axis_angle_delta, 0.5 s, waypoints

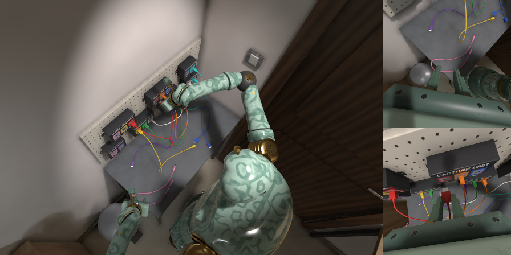R 545 -207 1166, 50 -2 -87, -4 -100 0, 20. L 371 188 991, 24 -44 -87, -87 -50 1, 30. Base. Camera 170 260 2103, 19 -42 -89, -80 -58 11

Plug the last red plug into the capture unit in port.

right position: -0.1 0.0 0.1; rotation: -0.41 -0.91 0.00 0.2; gripper: 0.0
left position: -0.1 0.0 0.0; rotation: -0.94 -0.29 -0.17 0.1
base: 0.0 0.0 0.0
